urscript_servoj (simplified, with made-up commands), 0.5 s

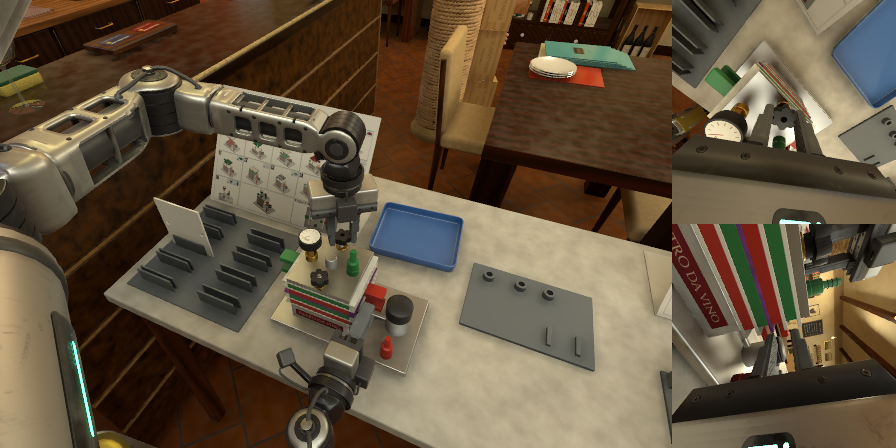R joints 6 9 -57 93 -84 -26 5, 433 88 97, 86 51 0, 0 0 100, 21. L joints 85 45 -93 95 86 -84 115, 474 215 161, 0 0 -100, 91 -41 0, 29. Torso joints 473. Base. Camera 192 -179 662, 40 59 -70, 82 -57 -1
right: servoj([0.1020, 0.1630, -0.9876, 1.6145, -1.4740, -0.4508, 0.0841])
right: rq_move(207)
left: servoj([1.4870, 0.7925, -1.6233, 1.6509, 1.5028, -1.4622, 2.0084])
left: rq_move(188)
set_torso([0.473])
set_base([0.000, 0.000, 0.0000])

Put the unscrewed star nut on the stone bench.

right: servoj([0.1020, 0.1629, -0.9874, 1.6149, -1.4732, -0.4507, 0.0833])
left: servoj([1.5331, 0.8083, -1.5907, 1.6756, 1.5391, -1.5252, 1.9715])
left: rq_move(255)
set_base([0.000, 0.000, -0.0002])
